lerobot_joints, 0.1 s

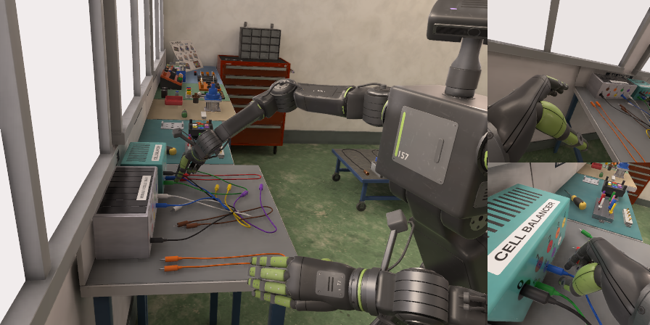R joints 84 63 -114 72 -134 65 -33, 532 -608 37, 44 -13 -89, -27 -96 0, 7, tips 15 31 125, 15 62 126, 6 44 74, -10 40 66, -22 39 59. L joints 31 50 -26 99 102 -43 14, 526 161 191, -2 -85 -53, -96 17 -23, 96, tips 15 12 123, 21 -106 124, 4 -106 125, -13 -107 122, -28 -104 102. Torso joints 458. Base. Camera 833 653 602, -37 -86 -36, -92 38 6
{"right_j1.pos": 84.4, "right_j2.pos": 62.9, "right_j3.pos": -114.2, "right_j4.pos": 71.9, "right_j5.pos": -133.7, "right_j6.pos": 64.8, "right_j7.pos": -33.2, "right_grip.pos": 8, "right_thumb_x.pos": 15.4, "right_thumb_y.pos": 30.9, "right_thumb_z.pos": 124.9, "right_index_x.pos": 15.4, "right_index_y.pos": 62.5, "right_index_z.pos": 125.6, "right_middle_x.pos": 6.4, "right_middle_y.pos": 43.8, "right_middle_z.pos": 74.0, "right_ring_x.pos": -10.0, "right_ring_y.pos": 40.1, "right_ring_z.pos": 65.8, "right_little_x.pos": -21.5, "right_little_y.pos": 39.3, "right_little_z.pos": 59.5, "left_j1.pos": 31.1, "left_j2.pos": 49.7, "left_j3.pos": -26.3, "left_j4.pos": 99.0, "left_j5.pos": 101.5, "left_j6.pos": -42.8, "left_j7.pos": 13.5, "left_grip.pos": 100, "left_thumb_x.pos": 15.0, "left_thumb_y.pos": 12.0, "left_thumb_z.pos": 123.1, "left_index_x.pos": 21.1, "left_index_y.pos": -105.7, "left_index_z.pos": 124.2, "left_middle_x.pos": 4.0, "left_middle_y.pos": -106.2, "left_middle_z.pos": 125.3, "left_ring_x.pos": -12.6, "left_ring_y.pos": -106.9, "left_ring_z.pos": 121.5, "left_little_x.pos": -28.2, "left_little_y.pos": -104.4, "left_little_z.pos": 102.2, "t1.pos": 458.0, "forward.pos": 0.0, "left.pos": 0.0, "turn_left.pos": 0.0}

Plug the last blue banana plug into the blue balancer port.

{"right_j1.pos": 84.5, "right_j2.pos": 62.9, "right_j3.pos": -114.2, "right_j4.pos": 71.9, "right_j5.pos": -133.7, "right_j6.pos": 64.9, "right_j7.pos": -33.3, "right_grip.pos": 5, "right_thumb_x.pos": 15.4, "right_thumb_y.pos": 34.4, "right_thumb_z.pos": 124.9, "right_index_x.pos": 15.7, "right_index_y.pos": 59.1, "right_index_z.pos": 125.6, "right_middle_x.pos": 6.3, "right_middle_y.pos": 43.9, "right_middle_z.pos": 73.3, "right_ring_x.pos": -10.1, "right_ring_y.pos": 40.1, "right_ring_z.pos": 65.9, "right_little_x.pos": -21.1, "right_little_y.pos": 39.4, "right_little_z.pos": 59.3, "left_j1.pos": 31.1, "left_j2.pos": 49.7, "left_j3.pos": -26.3, "left_j4.pos": 99.0, "left_j5.pos": 101.5, "left_j6.pos": -42.8, "left_j7.pos": 13.5, "left_grip.pos": 100, "left_thumb_x.pos": 15.0, "left_thumb_y.pos": 11.9, "left_thumb_z.pos": 123.1, "left_index_x.pos": 21.1, "left_index_y.pos": -105.6, "left_index_z.pos": 124.2, "left_middle_x.pos": 4.0, "left_middle_y.pos": -106.2, "left_middle_z.pos": 125.3, "left_ring_x.pos": -12.6, "left_ring_y.pos": -106.9, "left_ring_z.pos": 121.5, "left_little_x.pos": -28.2, "left_little_y.pos": -104.3, "left_little_z.pos": 102.2, "t1.pos": 458.0, "forward.pos": 0.0, "left.pos": 0.0, "turn_left.pos": 0.0}
